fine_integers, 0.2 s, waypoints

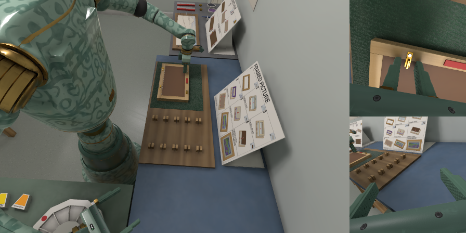R 276 -386 139, 72 67 -18, 68 -73 1, 110. L 444 424 53, 0 0 -100, 1 -100 0, 24. Base. Camera 412 -511 799, -1 60 -80, 100 7 4
27580,-38576,13882,-19612,-7809,-16437,11000,44435,42372,5311,-31396,-81,-32,2434,0,0,0

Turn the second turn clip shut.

27586,-38576,13881,-19611,-7809,-16439,11000,44490,41859,6272,-31387,-765,-27,2434,-3,5,-1
